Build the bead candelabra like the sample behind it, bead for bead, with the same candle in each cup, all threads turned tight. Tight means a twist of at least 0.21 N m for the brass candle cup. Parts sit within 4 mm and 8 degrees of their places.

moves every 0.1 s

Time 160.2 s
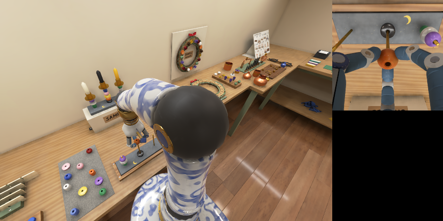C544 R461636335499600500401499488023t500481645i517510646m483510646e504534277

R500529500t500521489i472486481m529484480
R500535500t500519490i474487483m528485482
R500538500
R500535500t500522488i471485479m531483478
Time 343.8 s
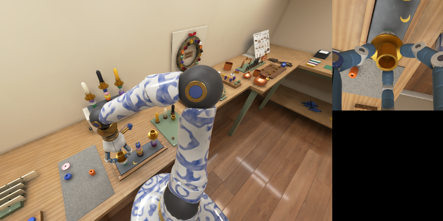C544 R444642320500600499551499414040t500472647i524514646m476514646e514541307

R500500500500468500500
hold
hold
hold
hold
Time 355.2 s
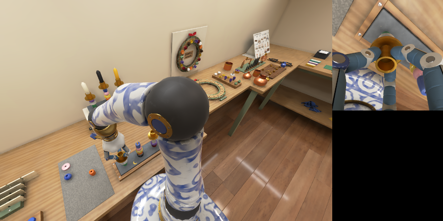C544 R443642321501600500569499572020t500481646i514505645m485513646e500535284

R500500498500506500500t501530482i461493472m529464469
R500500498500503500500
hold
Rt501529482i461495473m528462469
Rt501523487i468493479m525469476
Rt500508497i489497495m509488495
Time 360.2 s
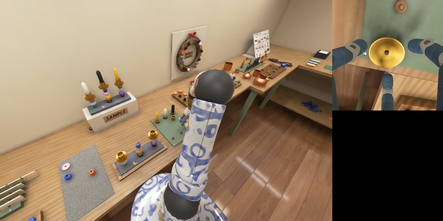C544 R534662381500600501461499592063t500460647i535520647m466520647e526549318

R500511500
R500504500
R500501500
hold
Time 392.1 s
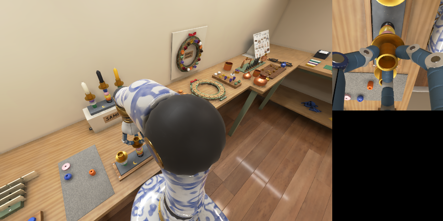C544 R461631334500600499517499401027t500478647i518510647m481511646e501534272

Ri501500500
Rm504498500
Rt500507497i491495496m507496496
Rt500517493i479488489m518489489
R500500500500504500500t500520491i475486485m523487485
R500500500500523500500t500522489i473485482m525486483e496500497
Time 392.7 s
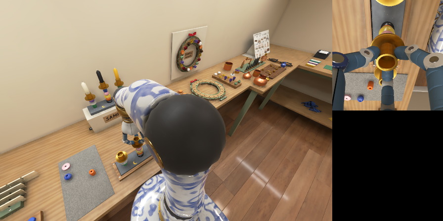C544 R461632334500600499515499401022t500480646i516509646m484509646e501534272

R500500500500544500500
R500500500500554500500t500522488i472484480m526484481
R501500500500556500500t500525486i469482477m529483478
R501500499500556500500t500528483i466481473m532481474
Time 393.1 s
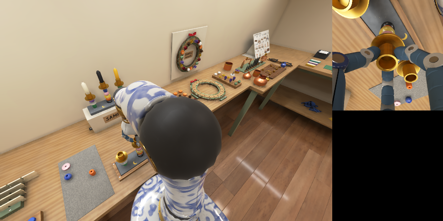C544 R461632334500600500445500416021t500480646i516509646m484509645e500534271

R501500499500556500500t500529482i465480471m534480472e494501495
R501500499500557501500
R500500499500556501500t500528483i466480472
R501500499499556500500e491502495
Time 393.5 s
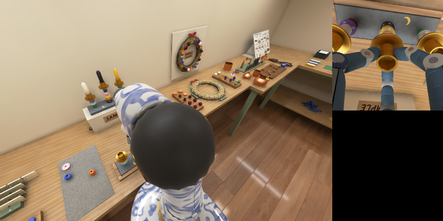C544 R461632334499600501401499486021t500481645i515510645m484509645e498535269

R501500499499555500500
R500500499500556500500
R501500499500557501500e482504489
R501500499500557501500
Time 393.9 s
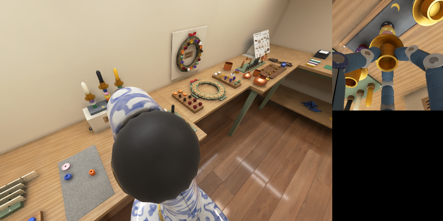C544 R461632334500600501423499563021t500481645i515510646m484509645e492536265

R500500498499556500500e472509485
R500500498499555500500
R500500498500556500500e464515484
R500500498500556500500
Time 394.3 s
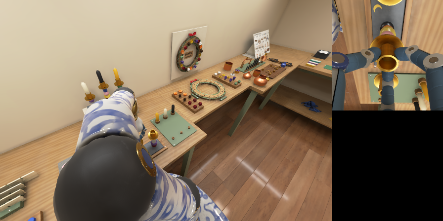C544 R461632334500600501495499600021t500481645i515510646m484510645e479541259

R500500498500557500500e460521486
R500500498500556501500
R500500498500555501500e461526491
R500500498499556500500
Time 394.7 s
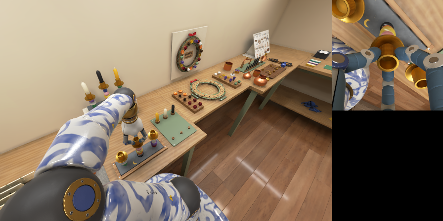C544 R461632334500600501571499570021t500481645i516510646m485510645e462550254

R500500498499556500500i465479471
R500500498500557500500e466531498
R500501498500557500500
R500501499500556500500e470532503
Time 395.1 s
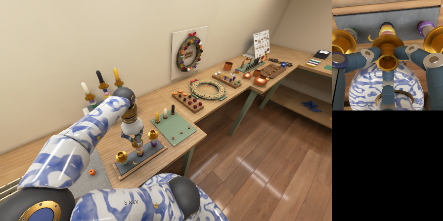C544 R461632334501600500600499493021t500481645i516509646m485510645e448563253

R500501499500555500500
R500501498500555500500e475532507
R500501498500553500500t500521489i471484480m526484482
R500501499500533500500t500508497i489494495m510494495
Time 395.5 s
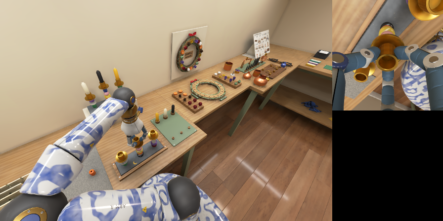C544 R461632334501600500564500423021t500480645i517509646m485509645e437576256

Rt500500499i500501500m500501500
R500501499499502500500t500499500i501501500m499501500
Ri501501500m499501500
Rt500499500i501501500m498501500
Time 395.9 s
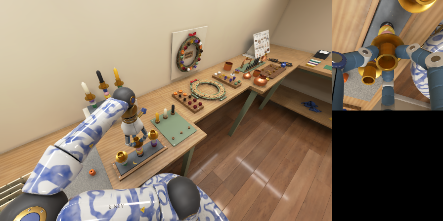C544 R461632334501600499555499416026t500478646i519510646m483510646e436577257

Rt500496500i505503500m494503500
Rt500494500i506504500
Rt500494500i504503500m495503501
Rt500498500m497501501
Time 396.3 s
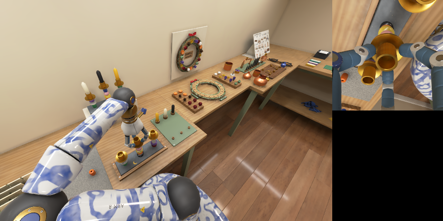C544 R461632334501600499555499417038t500472646i524513646m478513646e436577257

R500500500500496501500t500500501m498501501
R500499500500477501500e507489496
R501499500500456500500
R501499500500445500500m499500500
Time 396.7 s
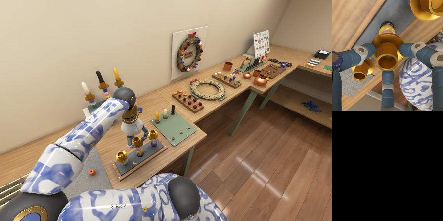C544 R461632334500600499580499439039t500472647i524514646m477514647e440572255

R500500500500443500500e525470493
R500500500501444500500
R500499500501444500500e528472497
R500499500500444500500
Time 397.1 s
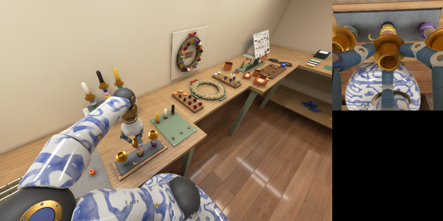C544 R461632334501600500598499519040t500472647i524514646m476514647e452559253

R500500501500444500500
R500500501500445500500e535474504
R500499500500444500500
R500499500500444500500e537477508
